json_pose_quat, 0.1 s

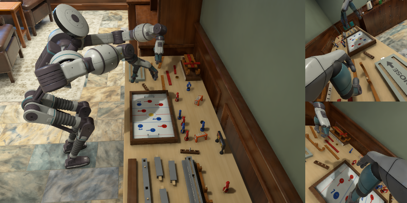R 543 -400 230, 0 0 -100, 100 0 0, 119, tips 21 -14 152, 30 130 154, 6 130 155. L 761 -59 119, -8 -1 -100, 21 98 -2, 11, tips 24 -35 132, 26 -80 134, 9 -54 92. Base. Camera 136 -1679 1127, 27 73 -63, 94 -33 2
{"right": {"position": [0.543, -0.400, 0.230], "rotation": [0.000, 0.707, 0.707, 0.000], "gripper": 0.119, "thumb": [0.021, -0.014, 0.152], "index": [0.030, 0.130, 0.154], "middle": [0.006, 0.130, 0.155]}, "left": {"position": [0.761, -0.059, 0.119], "rotation": [0.038, -0.105, -0.994, 0.007], "gripper": 0.011, "thumb": [0.024, -0.035, 0.132], "index": [0.026, -0.080, 0.134], "middle": [0.009, -0.054, 0.092]}, "base": [0.000, 0.000, 0.000]}

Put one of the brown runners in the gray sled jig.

{"right": {"position": [0.543, -0.400, 0.231]}, "left": {"position": [0.759, -0.061, 0.091], "rotation": [0.043, -0.127, -0.991, 0.009], "gripper": 0.015, "thumb": [0.024, -0.033, 0.134], "index": [0.025, -0.083, 0.135], "middle": [0.008, -0.054, 0.093]}}
